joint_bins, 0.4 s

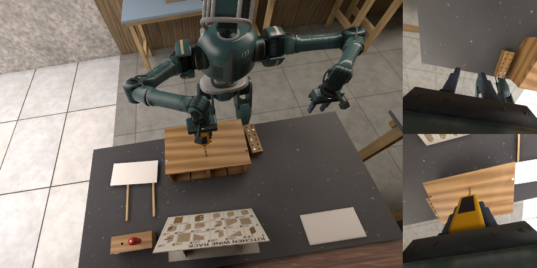R joints 111 40 -90 97 -73 101 58, 455 -175 346, 0 -1 -100, 1 -100 1, 42. L joints 127 71 -109 114 -73 100 42, 380 334 317, 0 0 -100, 0 -100 0, 44. Torso joints 428. Base. Camera 862 -168 1105, -49 -2 -87, 11 99 -8

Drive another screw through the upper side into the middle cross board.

123 130 126 132 124 123 129 75 128 128 128 128 128 128 128 101 128 128 128 128
